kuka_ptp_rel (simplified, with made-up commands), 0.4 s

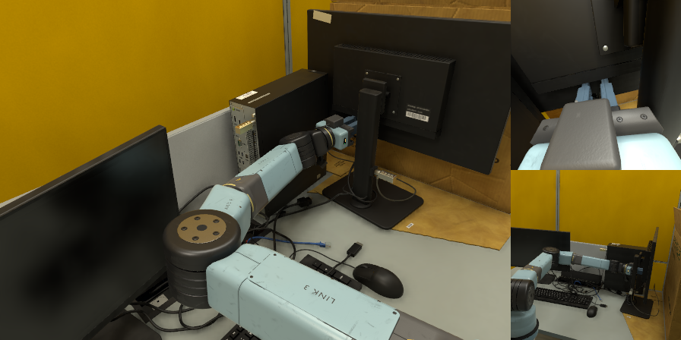R joints -17 88 -83 91 -22 28 111, 779 -523 226, -17 -99 4, -99 17 0, 20. Camera 290 286 666, 65 -54 -53, -68 -72 -9

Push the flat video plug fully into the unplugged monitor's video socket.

PTP_REL {A1 0.01, A2 0.17, A3 0.06, A4 -0.07, A5 0.17, A6 0.07, A7 0.18}
GRIP(33.3)
